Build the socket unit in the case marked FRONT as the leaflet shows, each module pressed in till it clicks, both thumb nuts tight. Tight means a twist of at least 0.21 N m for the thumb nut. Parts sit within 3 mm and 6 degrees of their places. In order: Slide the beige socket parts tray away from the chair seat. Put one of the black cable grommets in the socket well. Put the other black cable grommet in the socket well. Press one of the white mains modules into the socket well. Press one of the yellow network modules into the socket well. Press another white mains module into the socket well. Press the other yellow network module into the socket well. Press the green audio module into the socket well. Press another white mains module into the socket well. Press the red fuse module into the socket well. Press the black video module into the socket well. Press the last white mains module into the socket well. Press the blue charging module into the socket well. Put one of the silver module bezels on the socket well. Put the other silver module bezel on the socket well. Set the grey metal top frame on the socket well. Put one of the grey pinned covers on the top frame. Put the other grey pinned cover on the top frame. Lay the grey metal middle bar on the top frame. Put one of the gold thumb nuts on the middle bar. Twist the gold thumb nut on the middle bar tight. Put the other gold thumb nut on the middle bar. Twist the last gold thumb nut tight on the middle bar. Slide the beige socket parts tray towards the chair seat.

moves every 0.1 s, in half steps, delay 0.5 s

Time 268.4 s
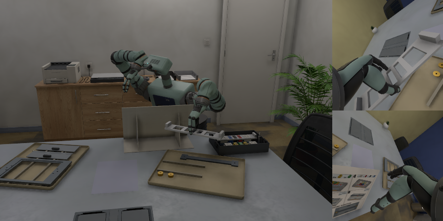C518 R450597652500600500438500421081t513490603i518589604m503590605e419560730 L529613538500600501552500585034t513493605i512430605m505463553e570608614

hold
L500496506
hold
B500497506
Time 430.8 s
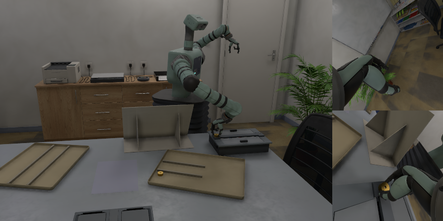C518 R575661630500600500424500565014t513522605i513560605m505536563e534580612 L641562826500600500408500539034t512493605i512428605m505463562e569555873

Rt501518494i502482494
Rt501520493i501481493m500500497
Rt501523492i502478492
Rt502526490i503475490m500500497
Rt502529488i505472488
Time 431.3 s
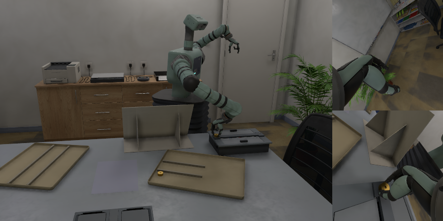C518 R575661630500600500424500565011t513523604i514557605m505536559e534580612 L641562826500600500408500539034t512493605i512428605m505463562e569555873

R501498502500502500500t503532485i505469485
R498498501500516500500m500501498
R498498501500530497500t505532485
R500498503500536497500
R501498502500536500500
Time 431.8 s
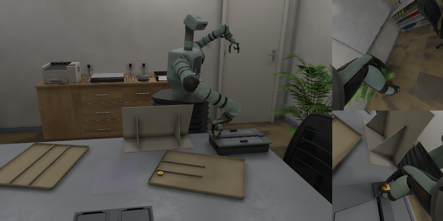C518 R575661630500600500424500565010t514524604i514556605m505536555e534580612 L641562826500600500408500539034t512493605i512428605m505463562e569555873

R501498502500536500500
R501498502500534500500
R501498502502530499500
R502498499502528499500
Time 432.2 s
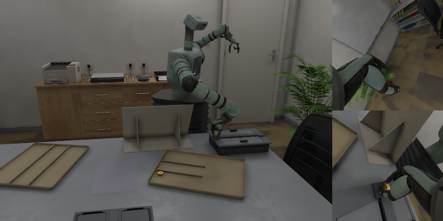C518 R574661629500600500432500573009t513525604i514555605m505537553e531580612 L641562826500600500408500539034t512493605i512428605m505463562e569555873

R502498499499524498500
R502498499499520498500
R503498500500516500500
R502498499500512500500
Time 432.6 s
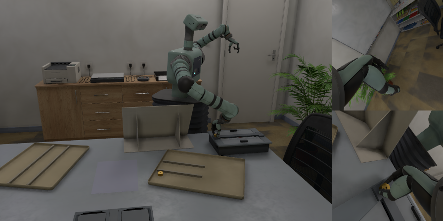C518 R574661630499600500453500588008t514525604i513555605m505537553e526581611 L641562826500600500408500539034t512493605i512428605m505463562e569555873

hold
hold
R503496497t501523490i504476490
Rt500508498i501491498
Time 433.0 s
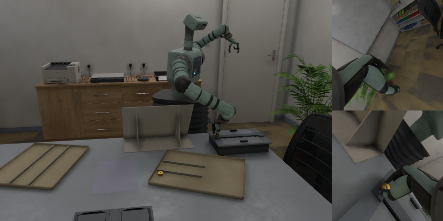C518 R574661630500600500470500595008t515526604i513555605m505537553e522581611 L641562826500600500408500539034t512493605i512428605m505463562e569555873

Rt500499500i501500500
Ri501501500
R502496499t500498500i501501500
Rt500498500i500501500
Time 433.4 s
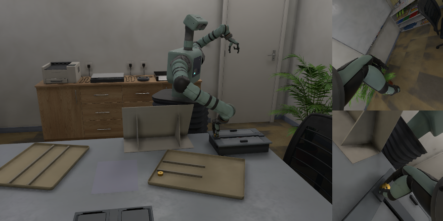C518 R574661630500600500474500597008t515526604i513555605m505537553e521581611 L641562826500600500408500539034t512493605i512428605m505463562e569555873

Rt499492500i500504500m500500502
Rt498491500i499507499m500500505
Ri499508499m500500506
R498498501i499503500m500500505
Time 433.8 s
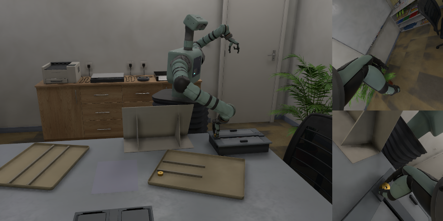C518 R574661629500600500475500597011t515524604i513558606m505537553e521581611 L641562826500600500408500539034t512493605i512428605m505463562e569555873

Ri500499500m500500505
hold
hold
Rm500500502
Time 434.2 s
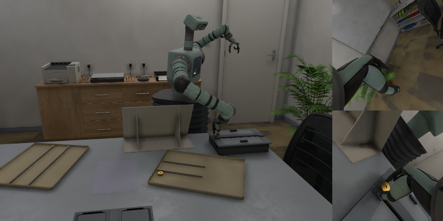C518 R574661629500600500475500597018t514519604i513562605m505537554e521581611 L641562826500600500408500539034t512493605i512428605m505463562e569555873

R498498501
hold
R498496501
R498496501
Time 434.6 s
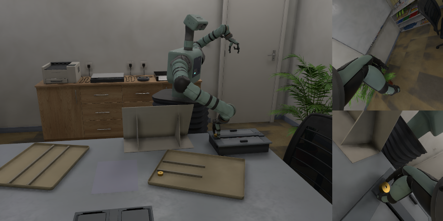C518 R574661629500600500475500597024t513515604i513565605m505537561e521581611 L641562826500600500408500539034t512493605i512428605m505463562e569555873

R498498501500482500500t499503500i500498500
R501498502500448500500t500513498i501488498m500500498
R503498503500424500500t500504500i500496500m500500499
R503498503500418500500t500498501i500502501m500499500
R501496502500436500500m500500501
R498496501500470500500t500495501m500500501
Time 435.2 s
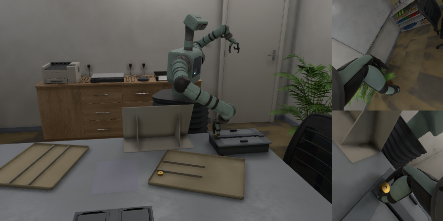C518 R574661630500600500473500596023t513515604i513564605m505537563e521581611 L641562826500600500408500539034t512493605i512428605m505463562e569555873

R497496500t500498500
hold
hold
hold
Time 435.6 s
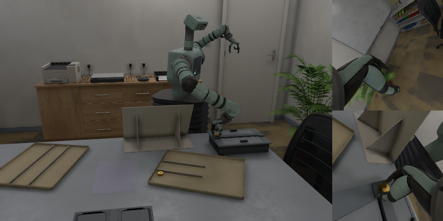C518 R575661630500600500428500569018t513519604i513561605m505537562e531581612 L641562826500600500408500539034t512493605i512428605m505463562e569555873

hold
R500498500
hold
hold
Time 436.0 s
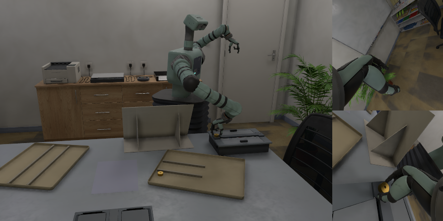C518 R575661630500600500423500564022t513515605i513563606m505537562e534580612 L641562826500600500408500539034t512493605i512428605m505463562e569555873

Rt500503500i500496500
Rt500506500i500494500
Ri500493500
R498496501t500505500i500493500
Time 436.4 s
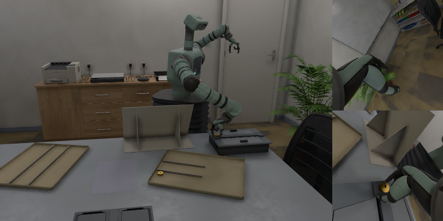C518 R575661630500600500423500564022t513515605i513563606m505537563e534580612 L641562826500600500408500539034t512493605i512428605m505463562e569555873

Rt500505500i500498499
hold
Rt501511497i502485496m500500499
Rt502523492i504472490m500500497
Rt502525490i504470488
Rt501519493i503476491m500500497
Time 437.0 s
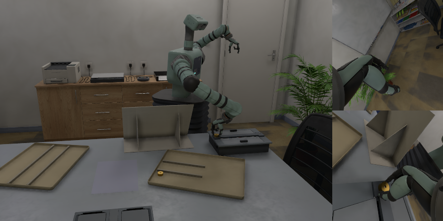C518 R575661630500600500423500564014t513521605i513559606m505537562e534580612 L641562826500600500408500539034t512493605i512428605m505463562e569555873

R499498498t502522492i504474490m500500497
Rt501515495i502481494
Rt502517494i504479493m500500497
Rt502521493i504476491
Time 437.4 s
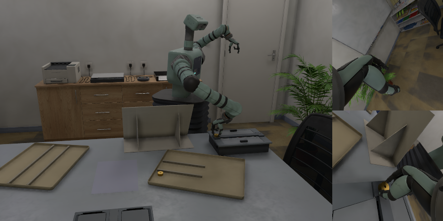C518 R575661630500600500423500564011t513523604i513557606m505537561e534580612 L641562826500600500408500539034t512493605i512428605m505463562e569555873

Rt503524491i505473489m500500497
Rt503527489i506470487
Rt504530487i507467484m500500498
Rt504531486i507466483m500501498
R499498498499514498500
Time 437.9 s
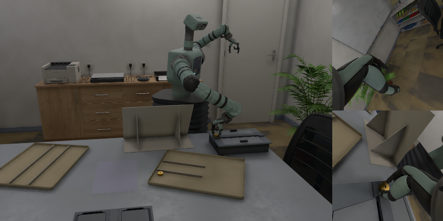C518 R575661630500600500423500564011t513523604i512556606m505537556e534580612 L641562826500600500408500539034t512493605i512428605m505463562e569555873

R499498498499530498500
R499498498500536500500
R497498497500536500500
R497498497500536500500
R499498498500534500500
R497498497500530500500
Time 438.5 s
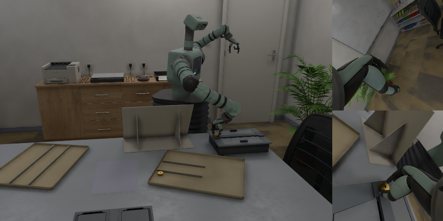C518 R575661630500600500428500569011t513524604i512556605m505538553e533580612 L641562826500600500408500539034t512493605i512428605m505463562e569555873

R497498497499528498500
R497498497499524498500
R497498497500520500500
R497498497500516500500
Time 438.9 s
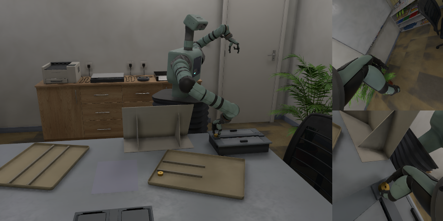C518 R575661630500600500449500586011t511524604i512556605m505538553e528581612 L641562826500600500408500539034t512493605i512428605m505463562e569555873

R497498497500512500500
hold
hold
Rt507531485
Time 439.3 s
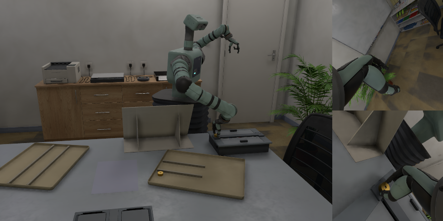C518 R575661630500600500466500594010t511524604i513556605m505538553e524581611 L641562826500600500408500539034t512493605i512428605m505463562e569555873

Rt505523491i504475490
Rt501507498i501492498
R497496497t500499500i499500500
Rt501498500i498501500
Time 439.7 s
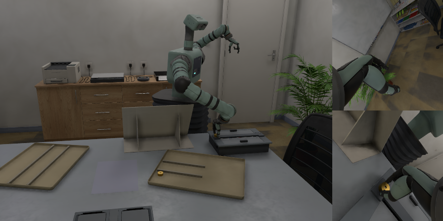C518 R574661630499600500473500596010t510524604i513556605m505538553e522581611 L641562826500600500408500539034t512493605i512428605m505463562e569555873

Rt501498500i499501500
Rt501497500i500501499
Rt500494500i499505499m500499502
Rt501492500i499507499m500499505
Rt502494501
